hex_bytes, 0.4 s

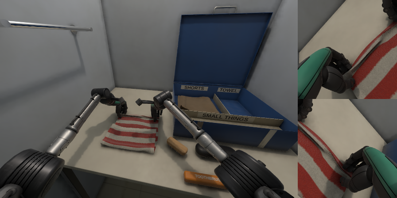R 32 427 514, -1 100 1, -10 -1 100, 19, tips 15 28 124, 22 61 126, 4 62 125, -13 62 122, -28 63 109. L -165 427 544, 1 100 0, -40 0 -92, 22, tips 14 -28 124, 21 -65 126, 4 -65 125, -12 -65 121, -28 -62 109. Base. Head 0 15. Camera 445, 0 50 87, 100 0 0

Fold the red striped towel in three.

8067B0800800800800F367FC8427FF7F97BA8077F57AF8008007AE8017FC7AC8017FF84E7F4800800800EB77F87C17FF7F68477F88018508068008428007FD854801800800800800800
